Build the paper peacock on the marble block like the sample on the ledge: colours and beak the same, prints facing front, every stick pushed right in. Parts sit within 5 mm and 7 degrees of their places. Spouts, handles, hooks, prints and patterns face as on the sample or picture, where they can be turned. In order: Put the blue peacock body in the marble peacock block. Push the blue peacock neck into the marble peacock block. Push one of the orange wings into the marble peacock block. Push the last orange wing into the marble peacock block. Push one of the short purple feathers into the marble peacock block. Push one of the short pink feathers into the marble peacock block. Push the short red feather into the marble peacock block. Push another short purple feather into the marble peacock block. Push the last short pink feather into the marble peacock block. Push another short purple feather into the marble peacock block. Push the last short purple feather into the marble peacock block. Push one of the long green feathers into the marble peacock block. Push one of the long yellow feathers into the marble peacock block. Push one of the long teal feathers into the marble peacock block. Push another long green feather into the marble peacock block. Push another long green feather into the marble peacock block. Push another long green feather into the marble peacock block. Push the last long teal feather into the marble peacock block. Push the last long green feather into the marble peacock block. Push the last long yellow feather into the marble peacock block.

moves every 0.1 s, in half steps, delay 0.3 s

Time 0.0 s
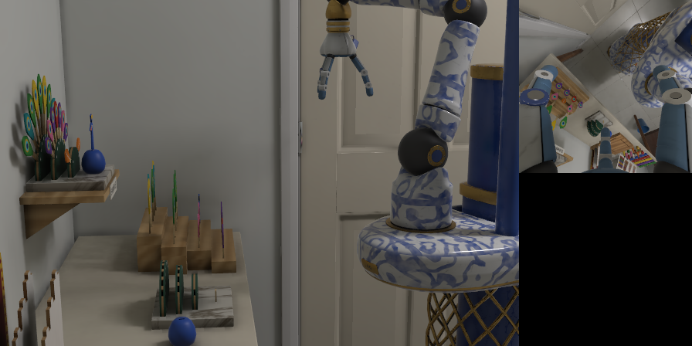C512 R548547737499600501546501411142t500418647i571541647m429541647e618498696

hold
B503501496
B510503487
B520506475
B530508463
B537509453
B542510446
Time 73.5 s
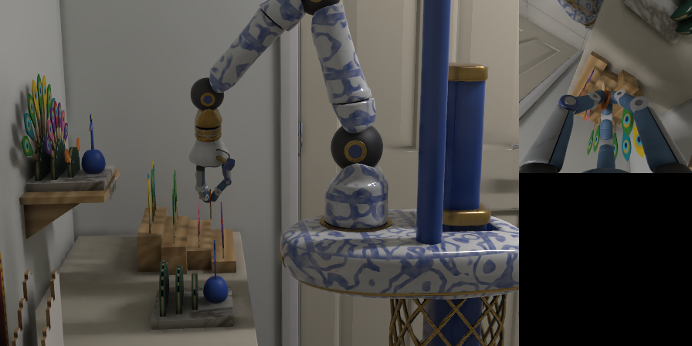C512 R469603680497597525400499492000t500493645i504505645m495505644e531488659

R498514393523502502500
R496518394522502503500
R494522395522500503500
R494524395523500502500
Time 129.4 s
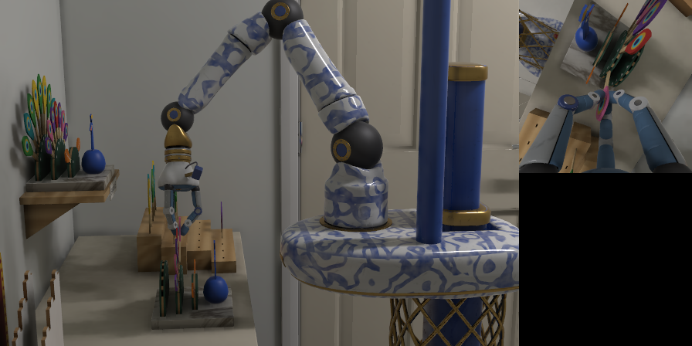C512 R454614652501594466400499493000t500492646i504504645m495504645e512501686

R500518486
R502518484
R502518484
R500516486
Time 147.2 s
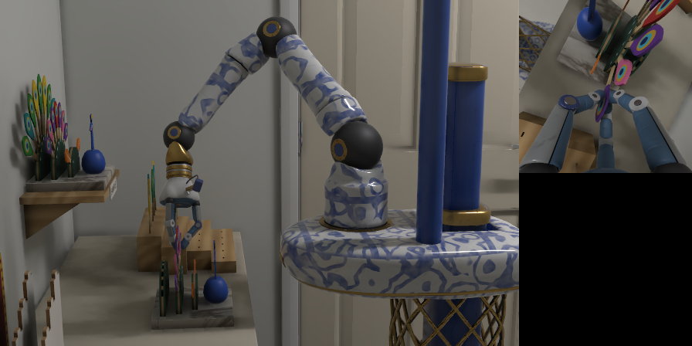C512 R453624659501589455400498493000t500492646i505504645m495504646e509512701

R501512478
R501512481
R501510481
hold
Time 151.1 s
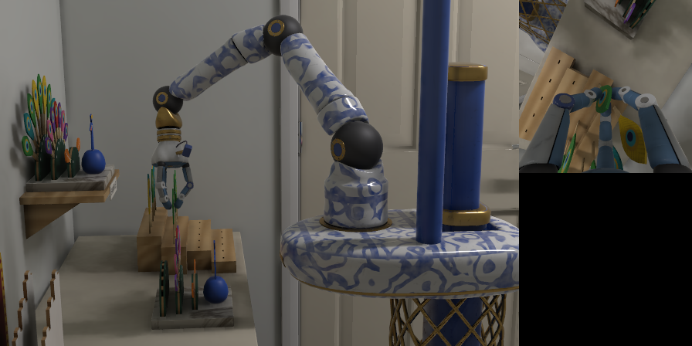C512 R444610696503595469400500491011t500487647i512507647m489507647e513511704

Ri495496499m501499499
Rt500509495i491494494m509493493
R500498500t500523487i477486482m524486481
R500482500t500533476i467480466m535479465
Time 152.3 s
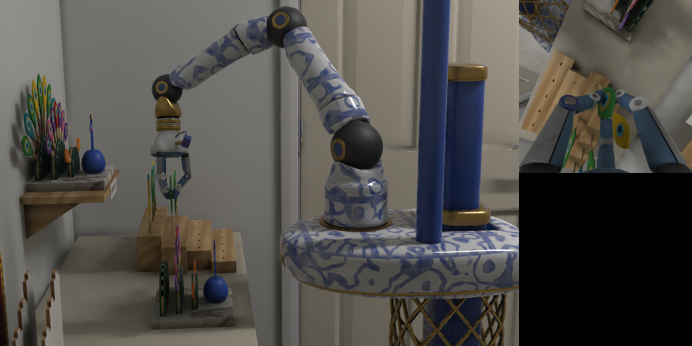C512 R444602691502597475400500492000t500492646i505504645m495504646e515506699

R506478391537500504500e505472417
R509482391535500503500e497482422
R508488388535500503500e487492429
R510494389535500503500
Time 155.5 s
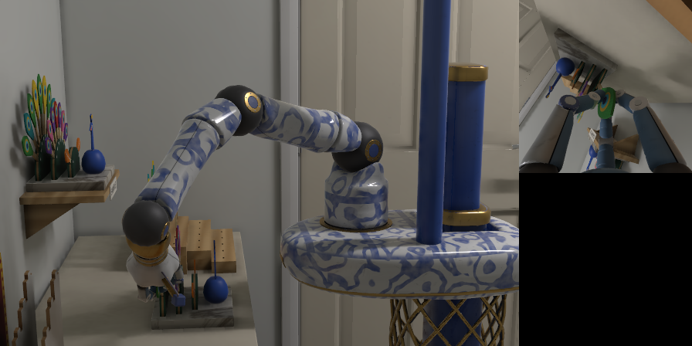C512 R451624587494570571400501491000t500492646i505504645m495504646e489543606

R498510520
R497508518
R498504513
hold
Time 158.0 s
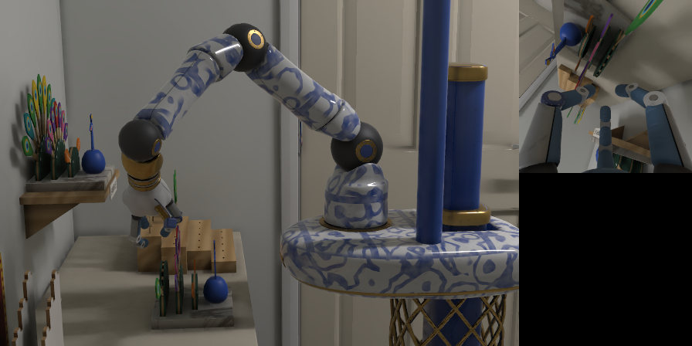C512 R444602614496583555400501491035t500475646i522513647m478512646e492513636

R478472607480500498500
R477476609480500498500
R477480609480502498500e527488566
R476482610478502497500e521494567
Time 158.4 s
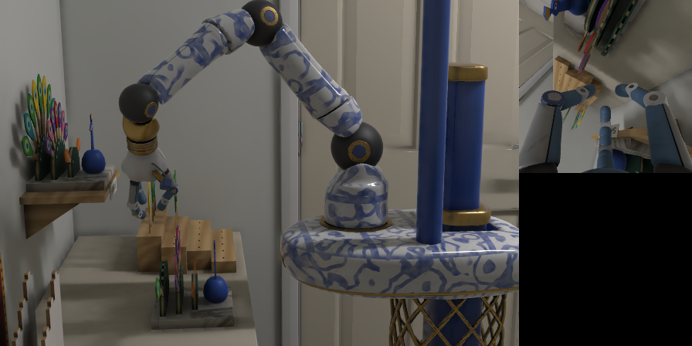C512 R440595636497591542400500491035t500475646i522513647m478512646e501502654

R477484611477500498500e518500564
R480488611474500499500
R480492611474500499500
R479494613474500499500
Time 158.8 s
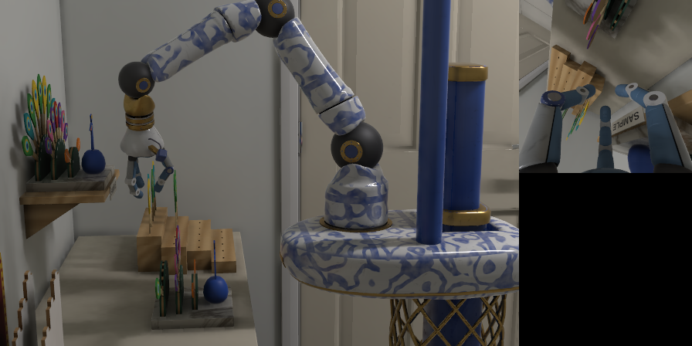C512 R435590660498596526400501492035t500475646i522513647m478512646e507499668

R481500609472500498500
R484502602472500498500
R489504578480500498500
R494506550486500500500
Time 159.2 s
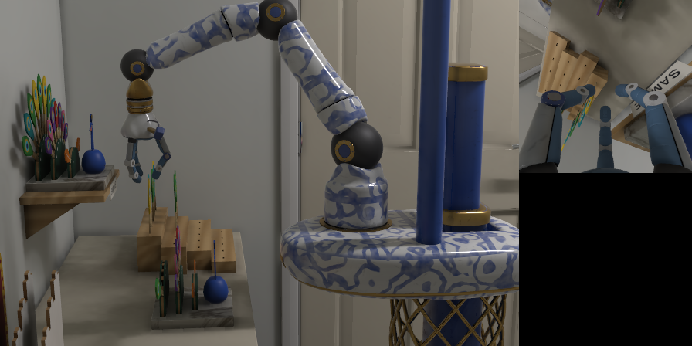C512 R431588684499600507400500492035t500475646i522513647m478512646e509502682

R497504522
R499500509
hold
hold
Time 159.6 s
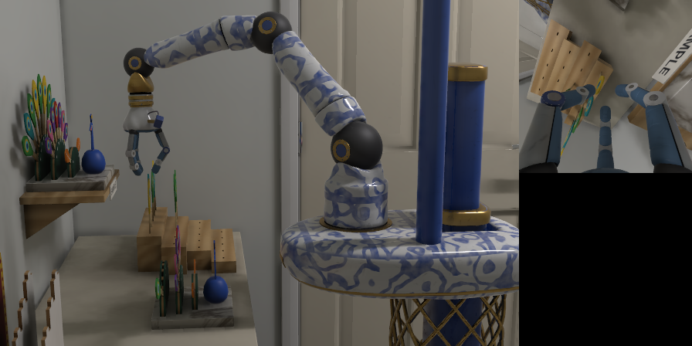C512 R428589701501600490400500492035t500475646i522513647m478512646e506510695

R501514498t500502500i498499500m502499500
R502530497t500504500i496498500m504498500e499508512
R504542498t500504500
R503546500t500504500i496497500m504498500
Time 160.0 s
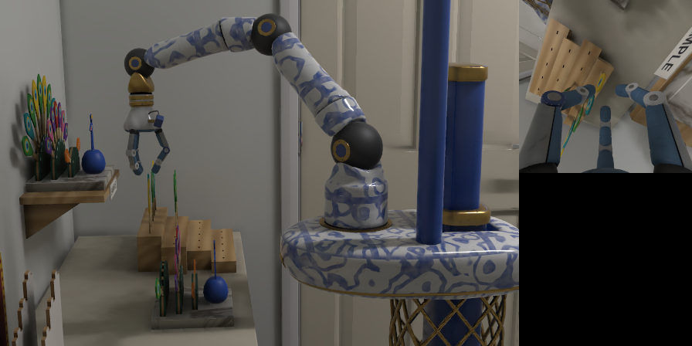C512 R428589702501599490400500492035t500475646i522513647m478512646e506510695

R503546500t500504500i496497500m504498500
R503546500t500504500i496497500m504498500
R503536500t500504500i495498500m504498500
R503524500t500504500i495498500m504498500
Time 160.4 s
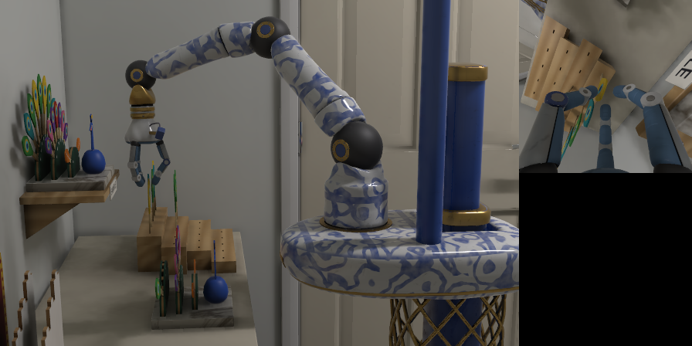C512 R429597701501599490400500492026t500479646i518511647m482511646e506512697

Rt500504500i495498500m504498500
Rt500504500i495497500m504497500
R500500500t500504500i495497500m504497500
Rt500504500i495497500m504497500
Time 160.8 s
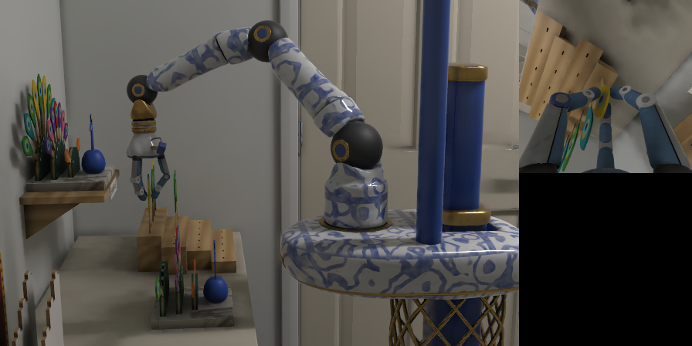C512 R429605701501599490400500492016t500484646i513508647m486508647e504514698

R502500501t500504500i495497500m504498500
R502496501t500499500i499499499m505497500
R502482501t500499500m505497500
R501468498t500507496i491494494m508495495
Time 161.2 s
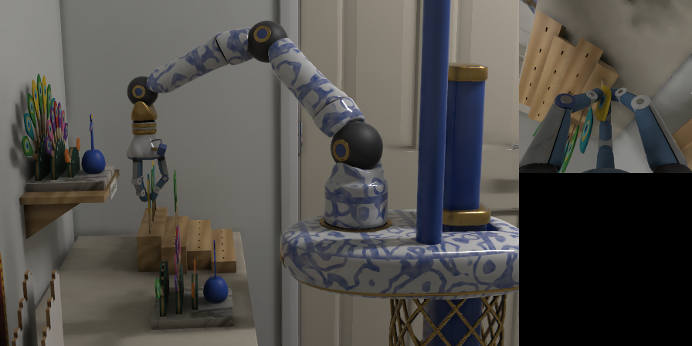C512 R429606701501599490400500492006t500488647i508505647m490506647e504514699

R502462494t500521489i475485482m522487482
R503462485t500531479i464479466m533481466
R506464460504500501500t500533476i463478460m536479461
R514466432509500501500m535480462
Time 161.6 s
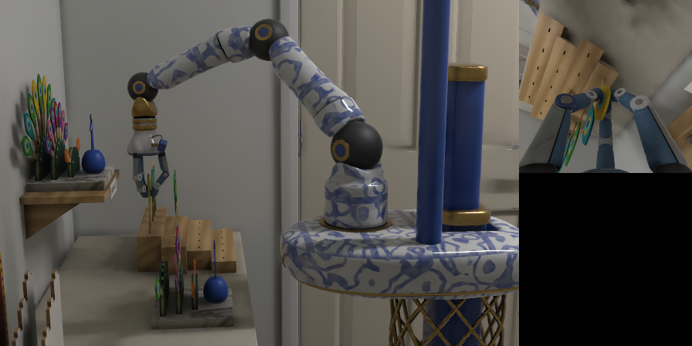C512 R429602701501599490400500492003t500487647i507504647m494504647e505513698

R522470410512500501500t500531477i464479461
R526478401512500501500
R530484396512500501500e521464446
R531488394510500500500i464478461
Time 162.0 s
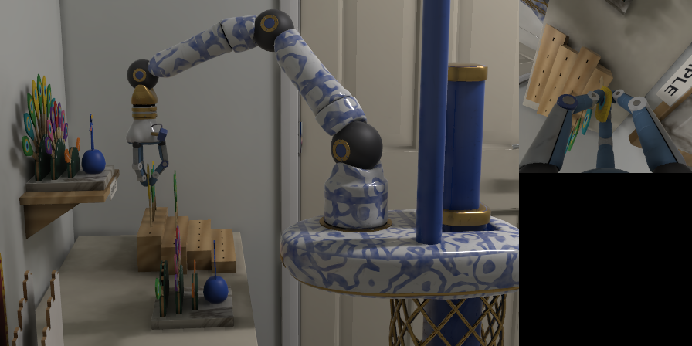C512 R431594693500600493400499492000t500491646i504503646m495503646e508506692

R530492396510500500500
R531496394509500501500
R530498396509500501500
R528500395507500500500
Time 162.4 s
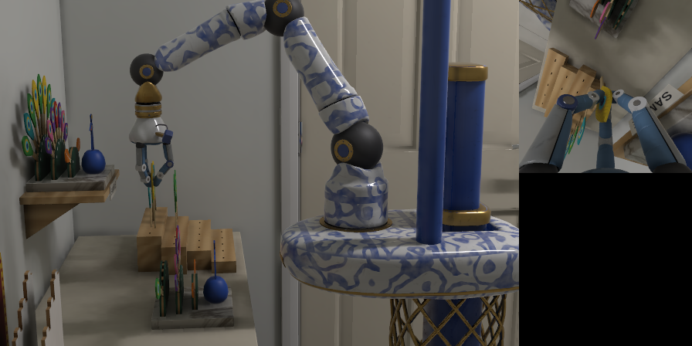C512 R437591671499600502400499492000t500491646i504503646m495503646e513498679

R524500394507500500500
R522500393507500500500
R519502393506498502500e478508465
R517504397504500501500
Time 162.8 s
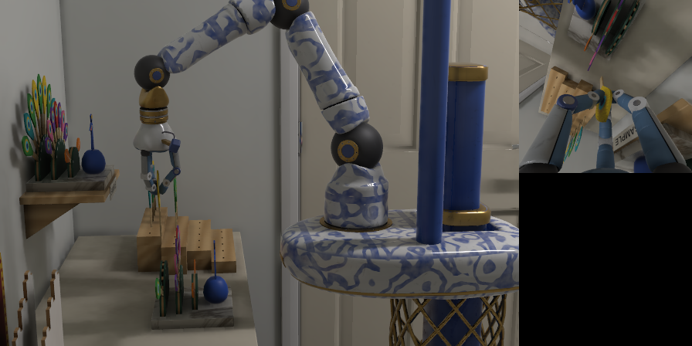C512 R443590648498600509400499492000t500491646i504503646m495503646e514495668

R512506410504500501500
R508510427
R503514458
R500514486500500500500
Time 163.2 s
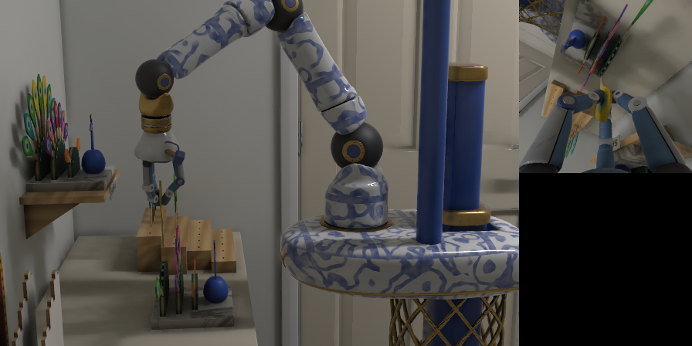C512 R448591625497599514400498492000t500491646i504503646m495503646e510496659

R501508498
hold
R500500500
hold
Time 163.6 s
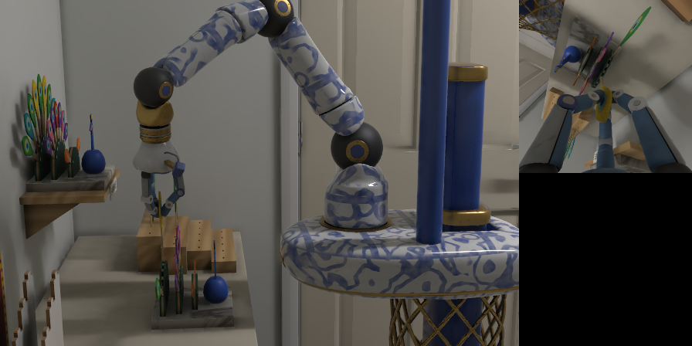C512 R449593614497599516400499491000t500491646i504503646m495503646e506499654

R499502502
R498508503498498499500
R495514504
R497518505
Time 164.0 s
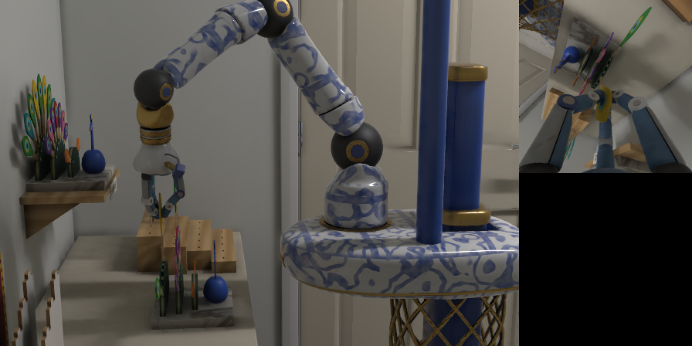C512 R449594614497599516400499491000t500491646i504503646m495503646e506499654

R499520504497500500500
R499518504
R498516506
R500520507
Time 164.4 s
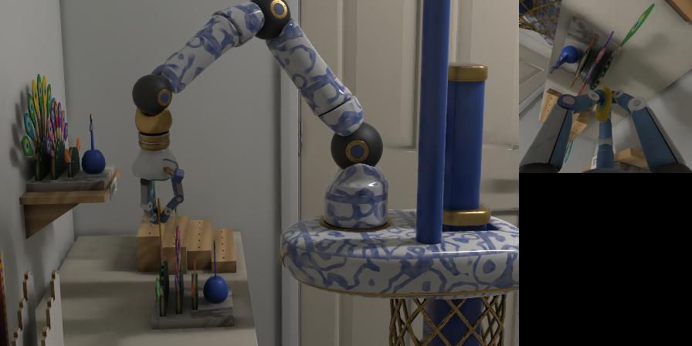C512 R448597615498599515400499490000t500491646i504503646m495503646e504500655

R500522507
R498522506
R497522508
R499520509
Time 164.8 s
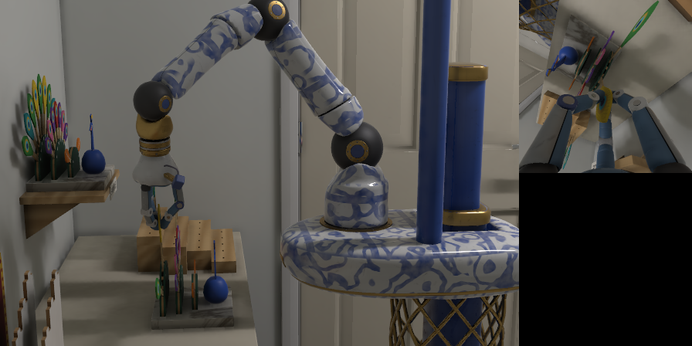C512 R448600616497599514400499490000t500491645i504503645m495503646e503500655

R500518507
hold
hold
hold
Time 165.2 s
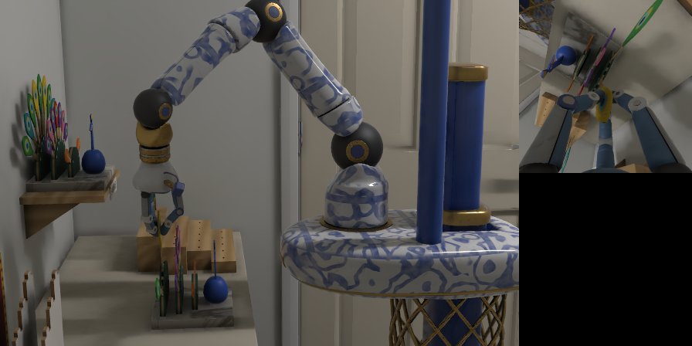C512 R448604617498599514400499490000t500491645i504503645m495503646e502501655

R499506502t500516490i479487484m520488484
R499502502t500501500i499500500m501500500
R497500500t500499500i501500500m499500500
R496496499t500499500i501501500m499501500
R497480493t500499499i501500499m499500499
R501462488t500499499i501501499m499501499
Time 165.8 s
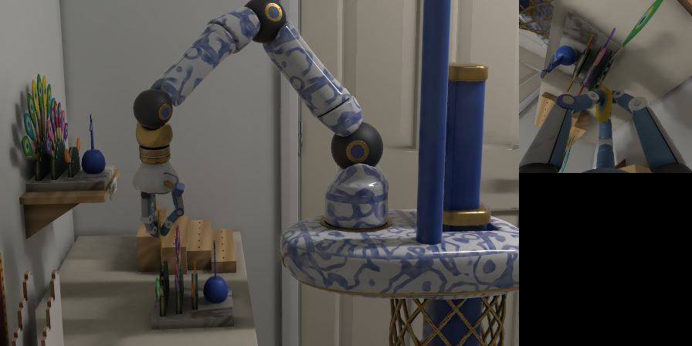C512 R448604617498599514400499490001t500490646i505504646m493504646e502501655

R502450487t500491500i509505500m492504500e513490502
R503448490t500483500i515508500m487507500
R499462509t500485501i515507501
R496476534498500499500t500494500
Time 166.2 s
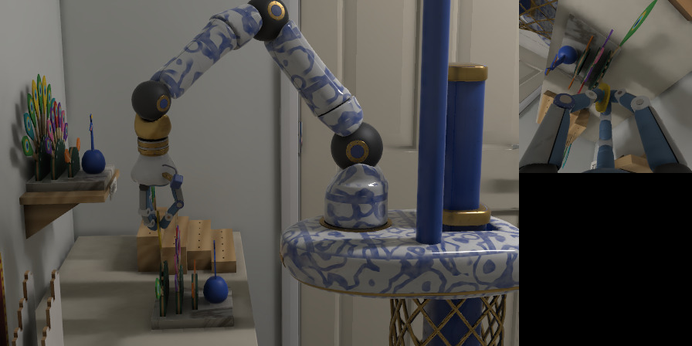C512 R447598615497599514400499490005t500487646i507506646m491505646e503500655

R491484565497500498500
R487490591496500499500i501500500
R484494606496500499500m499501500
R483498610494500498500
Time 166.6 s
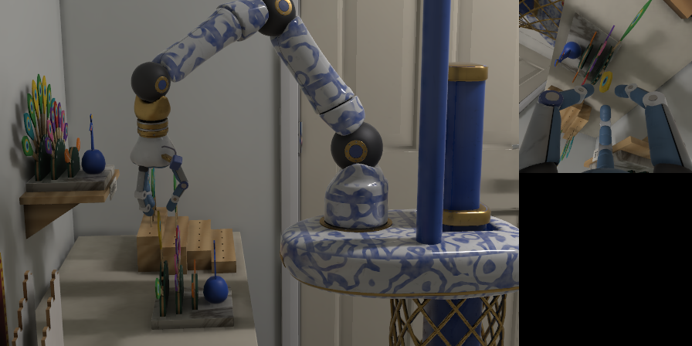C512 R447591619498599513400499490035t500473646i521513647m480512646e507498657

R481500609494500498500e514498546
R481502609494500498500e510504549
R480502608494502498500e505506545
R478502607493502500500e500510544
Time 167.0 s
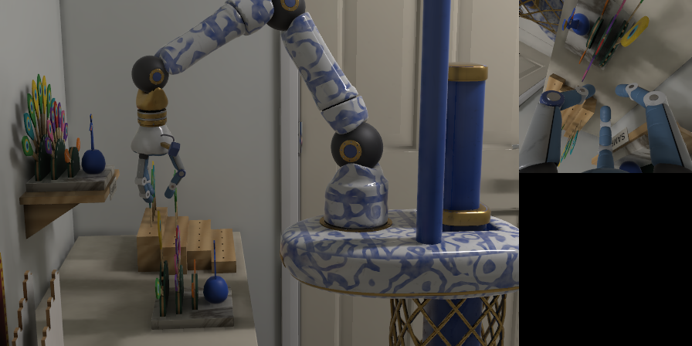C512 R443590642498600509400499490035t500474646i522513647m478513646e512495665

R477502609494500501500e496514547
R476502610496500499500
R475500607494500498500
R474500606491500499500
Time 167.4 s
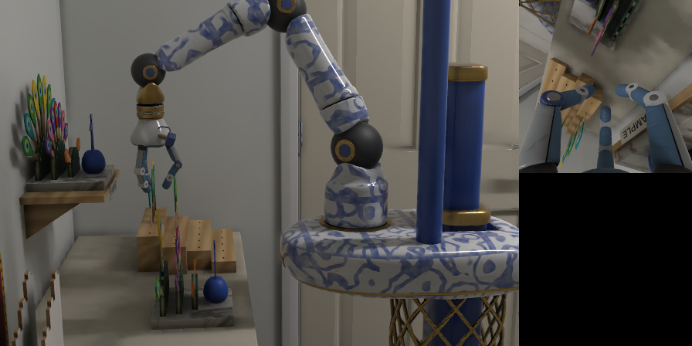C512 R439590666499600503400499491035t500474646i522513647m478513646e514497676

R474498609491500499500
R474496609493500500500
R473494604493502500500
R476494596491502499500e477552553
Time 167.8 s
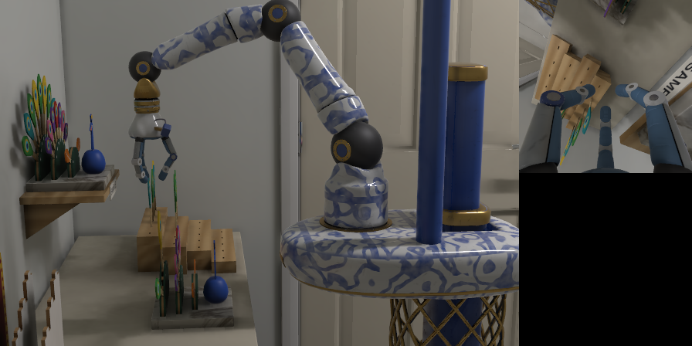C512 R433590690500600497400500491035t500474646i522513647m478513646e511502687

R482496573493500500500
R490498549
R495498521499500502500
hold
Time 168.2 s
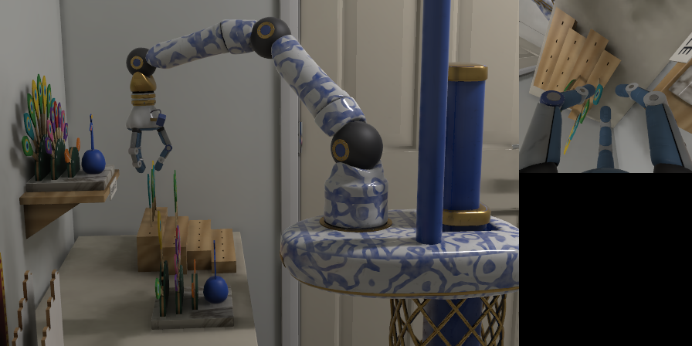C512 R428589712501600490400501492035t500474646i522513647m478513646e506512698

hold
hold
R497514500t500504500i496498500m504498500
R496530502
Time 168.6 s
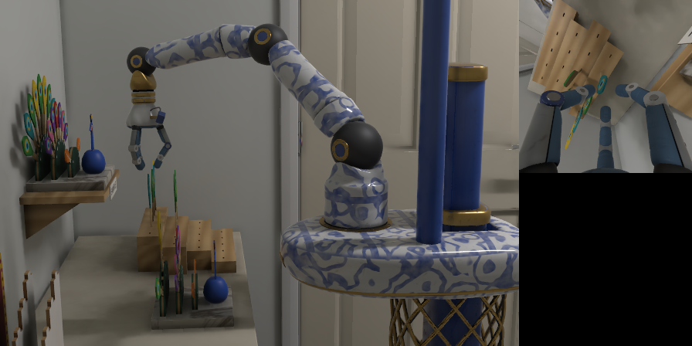C512 R427589716501599489400500491035t500474646i522513647m478513646e505516701

R497542500i496498500
R498546499t500504500i496497500m504498500
R500548500t500504500i496497500m504498500
R502546501i496497500m504497500
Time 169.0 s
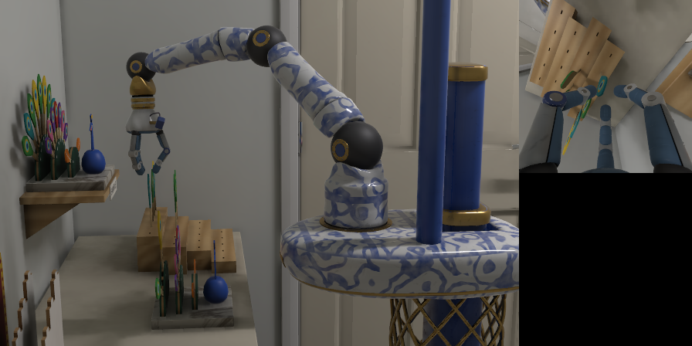C512 R427593716501599489400500491029t500477646i519511647m481511646e504517702

R502536501t500504500i495498500m504497500
R503524500t500504500i495498500m504497500
R501512498i495498500m504498500
R500504500t500504501i495497500m504498500
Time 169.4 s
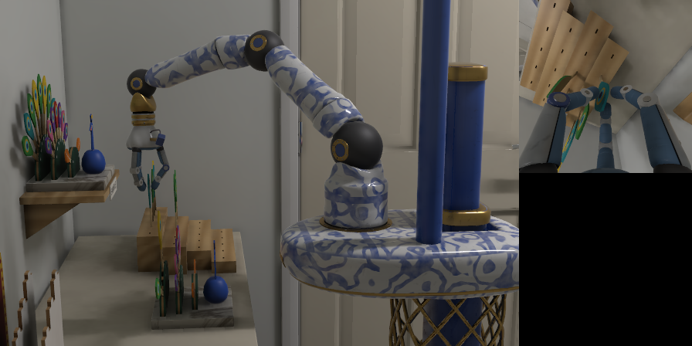C512 R427603716501599489400500491020t500481646i515508647m485509646e503520703

R502500501t500504501i495497500m504498500
Rt500504500i495497500m504497500
Rt500506500i495497500m504497500
R501496498t500501499m504497500
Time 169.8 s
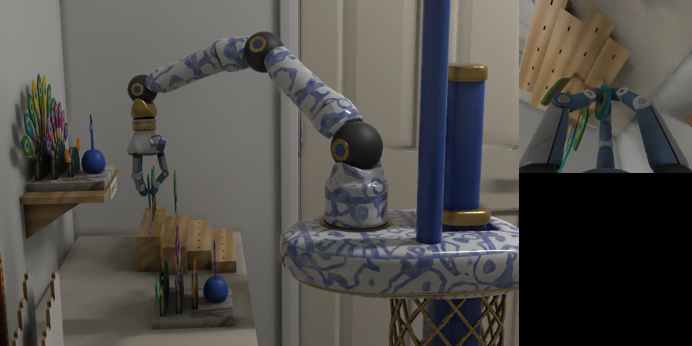C512 R427606716501599489400500491009t500486647i510506647m489506647e502520704

R501482498t500502500i498498499m501499500
R501468498t500514492i483489487m516491488
R501460496503500500500t500526483i470482472m529483474
R502458487507500500500t500534474i462478458m537479460
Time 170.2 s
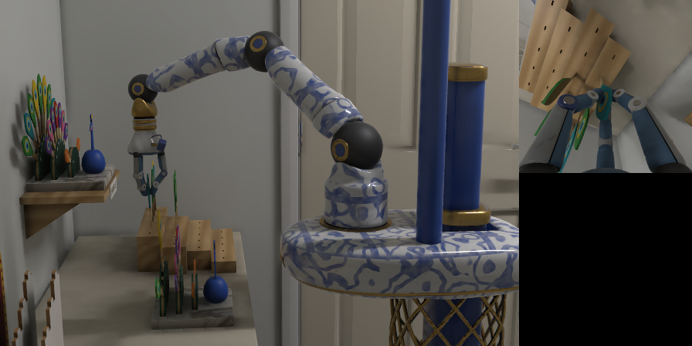C512 R427605716501599489400500491003t500488648i506504648m492505648e503520704

R507456459516500502500t500532476i463478460m535480463
R511456429526500501500
R513458409533500502500e522438425
R513464399535500503500
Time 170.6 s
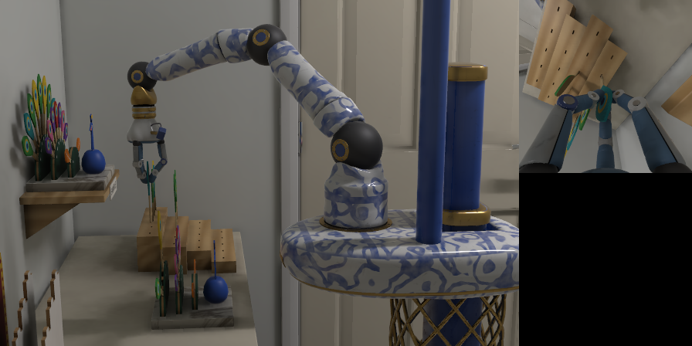C512 R428596714500600493400500492000t500491646i504503646m495503645e504516701

R512472396532500503500
R510476392530500502500
R509480391530500502500
R509484391528500502500
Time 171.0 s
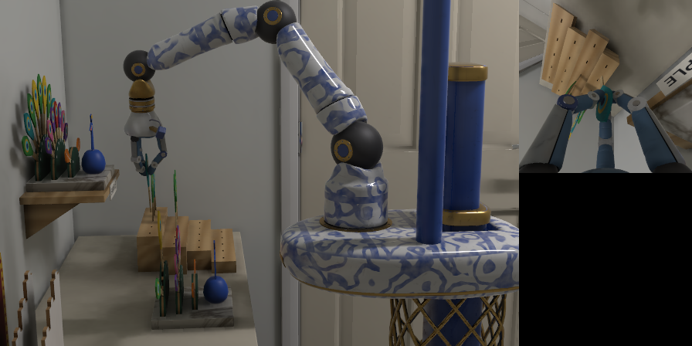C512 R430588694498598517400500491000t500491646i504503646m494503645e508503685

R510490392523500502500
R510494392522500501500
R509498391522500501500e470514449
R509502391520500502500e465520449
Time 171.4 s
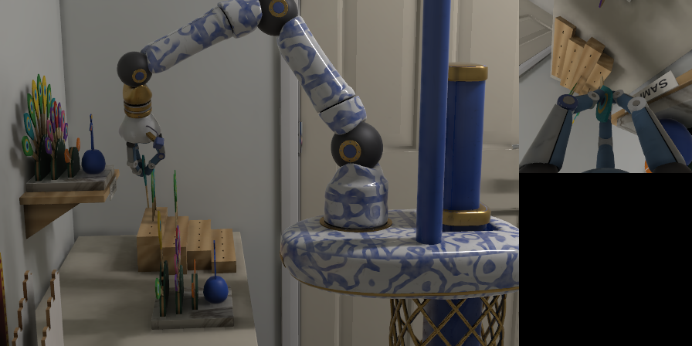C512 R432584671496592538400499491000t500491646i504503646m494503645e508498669

R510506392516500502500e466526444
R512510393514498500500e467530440
R515516393514498500500e467534435
R516520394513500502500e467538432
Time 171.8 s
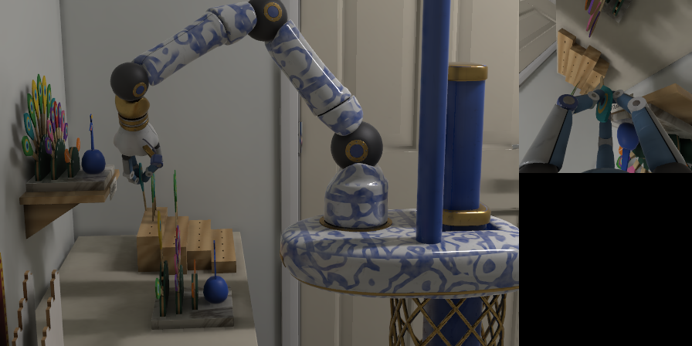C512 R434584647495585552400500491000t500491646i504503646m494503645e503500657

R520526396510500503500
R520530399509500501500
R523536401507500500500
R528542405504500501500
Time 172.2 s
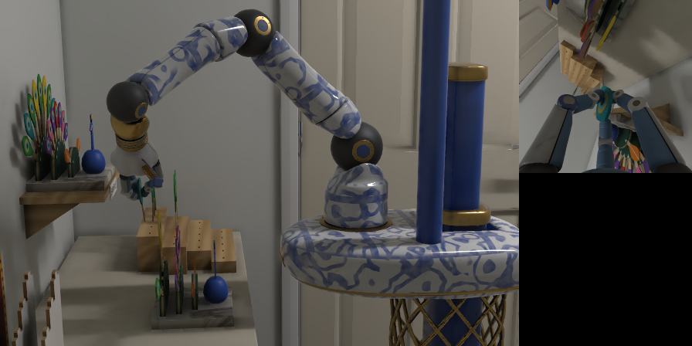C512 R437587624494580560400500491000t500491646i504503646m494503645e495508643

R532548410503500502500
R533554418
R533556435500498500500e492546455
R530552455
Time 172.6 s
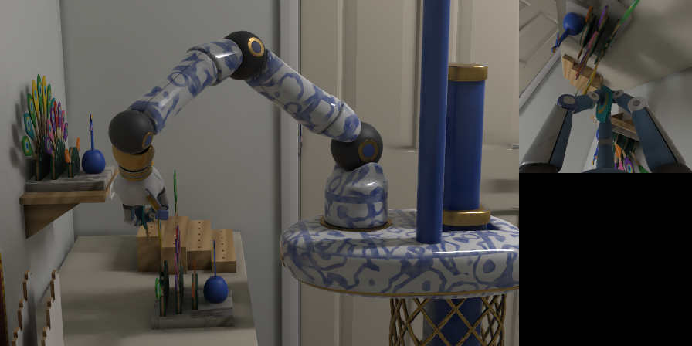C512 R443596603494576564400500491000t500491646i504503646m494503645e491518627

R519538479500500500500
R510524497
R504512505
hold
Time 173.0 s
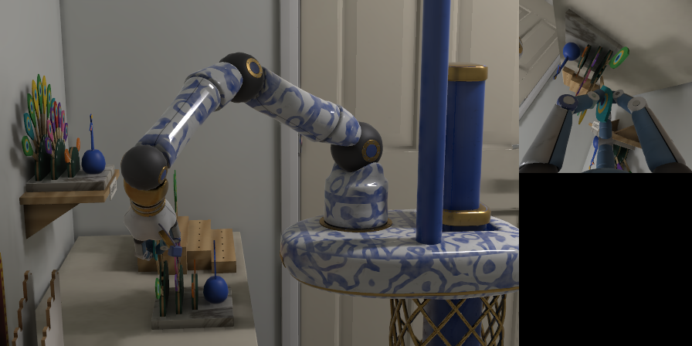C512 R450607590493576565400500490000t500491646i504503646m494503645e490528616

hold
hold
R497506508498500499500
R497514515500498497500
R498516516
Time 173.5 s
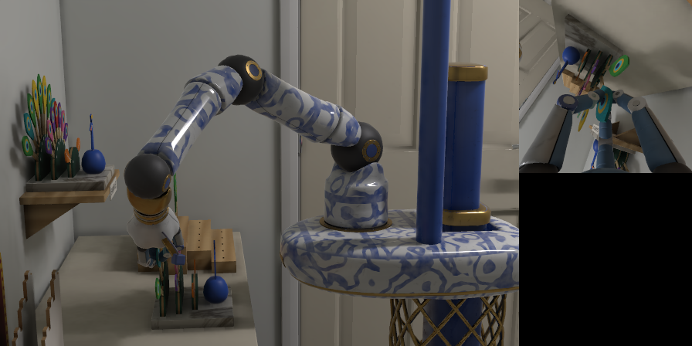C512 R450610591494576565400500491000t500491646i504503646m494503645e490529615

R498516516
R498514516
R497514518
R496516519t500530477
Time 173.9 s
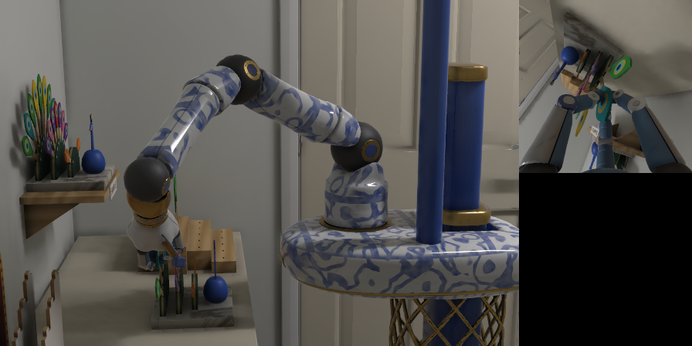C512 R450612593494576565401501490000t500491646i504503646m494503645e489529617

R496516519
R499516519
R498514516
R499508512
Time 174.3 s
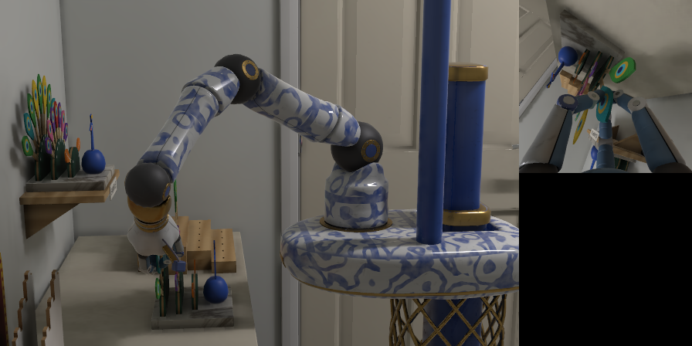C512 R450615595494576565401501490000t500491646i504503646m495503645e488529618

R499504509
Rt500530478
hold
R498504506t500523485i471482473m528483475
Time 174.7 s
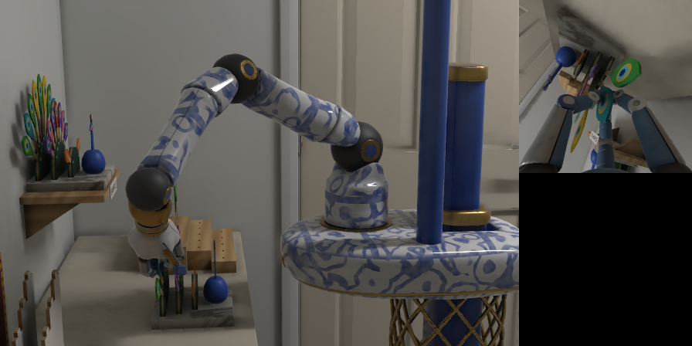C512 R450617598494576565401501490000t500491645i504504646m495504645e488529619

R498502503t500508496i489493493m511494494
R497498500t500499500i501500500m500501500
R497498500t500499500i501501500m499501500
R497496498t500499499i501501499m499501499
R498486486t500499499i501501499m499501499
R501474474t500495499i505503499m495503499
R504464463t500488500i512506500m490506501
